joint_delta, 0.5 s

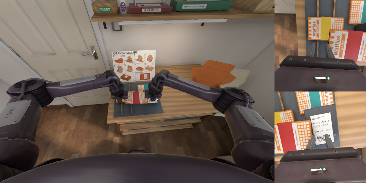R joints 67 32 -81 92 -75 -36 142, 536 -104 115, 33 -1 -94, 1 -100 2, 33. L joints 77 34 -95 96 -70 -30 150, 530 124 114, 34 3 -94, 3 -100 -1, 33. Torso joints 803. Base. Head 0 52. Camera 129 5 707, 62 0 -78, 0 -100 0

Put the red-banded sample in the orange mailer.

R499501502506505503500502 L500501503505505502500502 B575404420
